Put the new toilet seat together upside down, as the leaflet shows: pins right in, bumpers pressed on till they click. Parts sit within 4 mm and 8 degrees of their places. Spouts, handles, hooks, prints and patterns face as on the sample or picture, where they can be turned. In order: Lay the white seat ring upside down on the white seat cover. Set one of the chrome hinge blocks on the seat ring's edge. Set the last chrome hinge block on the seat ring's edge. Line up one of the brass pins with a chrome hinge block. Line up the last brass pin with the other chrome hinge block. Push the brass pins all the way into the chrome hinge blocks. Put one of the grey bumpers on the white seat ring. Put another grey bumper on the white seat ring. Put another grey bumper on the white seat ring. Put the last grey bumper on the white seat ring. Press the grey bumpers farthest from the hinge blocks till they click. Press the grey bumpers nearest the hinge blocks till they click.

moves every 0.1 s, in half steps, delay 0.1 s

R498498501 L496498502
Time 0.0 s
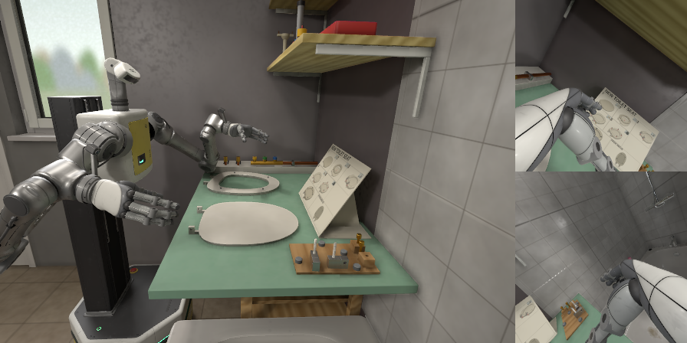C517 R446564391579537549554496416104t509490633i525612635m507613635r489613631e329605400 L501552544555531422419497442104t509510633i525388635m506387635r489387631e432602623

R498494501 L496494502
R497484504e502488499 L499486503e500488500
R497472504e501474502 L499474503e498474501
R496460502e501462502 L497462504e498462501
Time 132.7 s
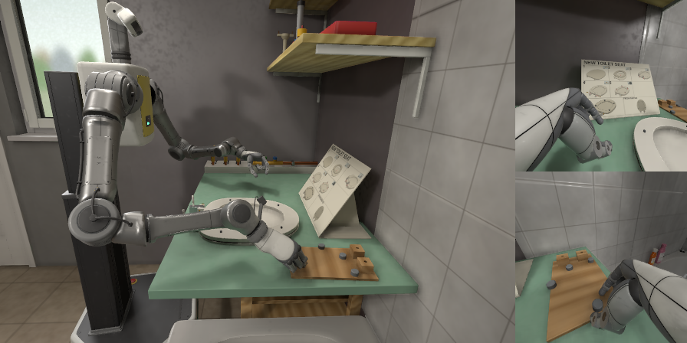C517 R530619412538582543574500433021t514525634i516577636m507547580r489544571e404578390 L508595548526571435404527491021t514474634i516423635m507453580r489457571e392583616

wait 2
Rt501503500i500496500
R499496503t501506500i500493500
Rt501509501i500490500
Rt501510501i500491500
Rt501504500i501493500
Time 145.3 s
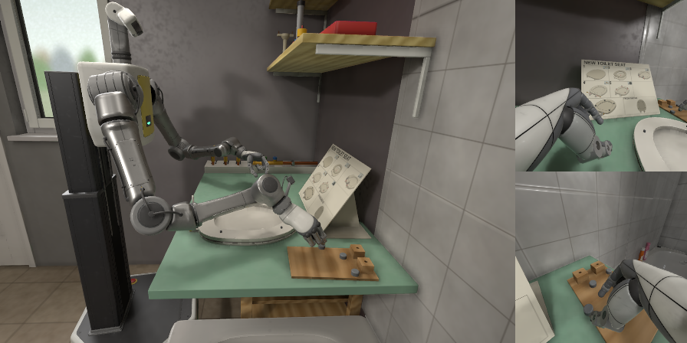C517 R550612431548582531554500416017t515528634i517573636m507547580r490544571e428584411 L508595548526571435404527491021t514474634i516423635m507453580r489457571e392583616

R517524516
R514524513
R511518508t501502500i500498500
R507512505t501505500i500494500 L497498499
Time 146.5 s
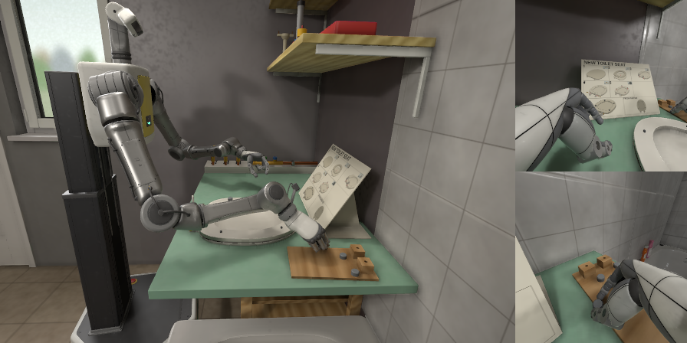C517 R555619434548582531554500416008t516533634i517566635m507548577r490544569e432585416 L508595548526571435404527491021t514474634i516423635m507453580r489457571e392583616

Rt501509498m500500497r500500497
hold
Rt501508498m500500497r500501497
hold
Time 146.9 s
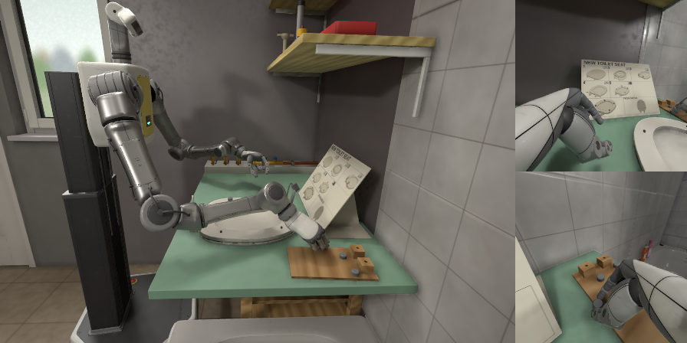C517 R555619434548582531554500416007t516533634i517566636m507548573r490544565e432585416 L508595548526571435404527491021t514474634i516423635m507453580r489457571e392583616

Rt501508498m500500497r500501497
hold
R498496501t501508498m500501497r499501498
R498490501
R489478501
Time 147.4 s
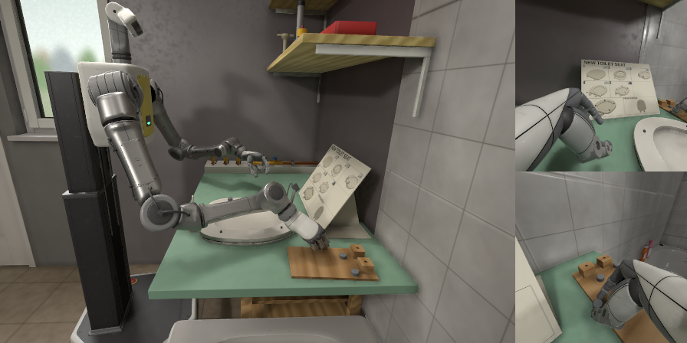C517 R555619434548582531554500416008t516533634i517566636m507548570r489545561e432585416 L508595548526571435404527491021t514474634i516423635m507453580r489457571e392583616

R477464503e490498485
R452456507500504500500e474506484
R430454512500506500500e459514490
R408462514500508500500e441520495
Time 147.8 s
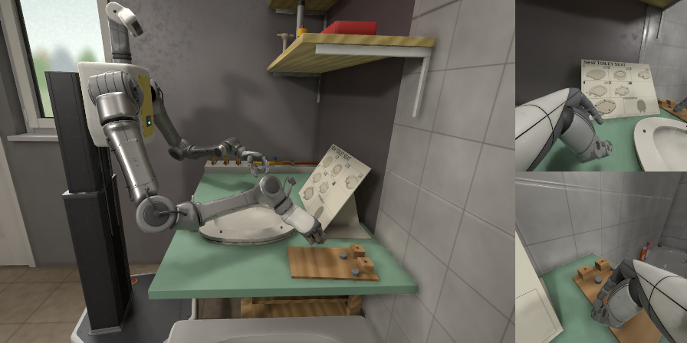C517 R550613435548582530553500415008t516533634i517566636m507549568r489546561e428585414 L508595548526571435404527491021t514474634i516423635m507453580r489457571e392583616

R394468517500510500500e430522500
R386478519500512500500e422524507
R384484520500512500500e421524512
R384490520501512502500e417520514
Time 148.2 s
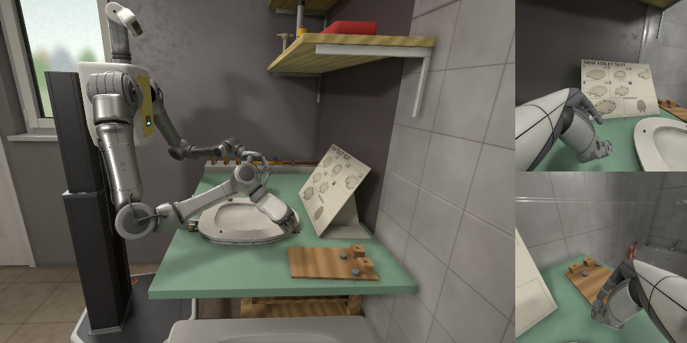C517 R529606438551582527547500412008t516533634i517566636m507549568r489546561e413590414 L508595548526571435404527491021t514474634i516423635m507453580r489457571e392583616

R383494518501512502500e414518518
R383496518500512500500e411514519
R383500518500510500500e406510520
R384506520501510502500e403504521
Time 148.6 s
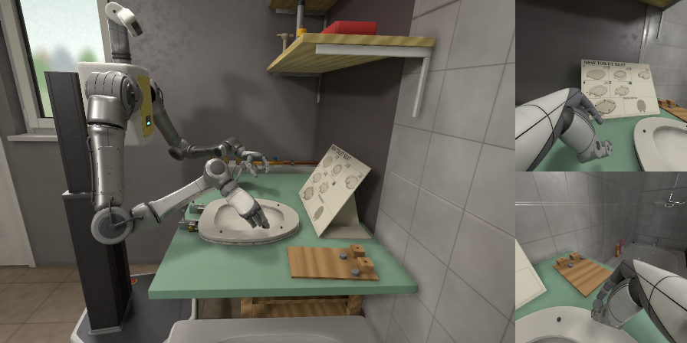C517 R505605442553582522539500408008t516533634i517566636m507549568r489546561e395594417 L508595548526571435404527491021t514474634i516423635m507453580r489457571e392583616

R386510519501510502500e401498522
R396516516500510500500e405492520
R406520515500510500500e412488517
R430524512
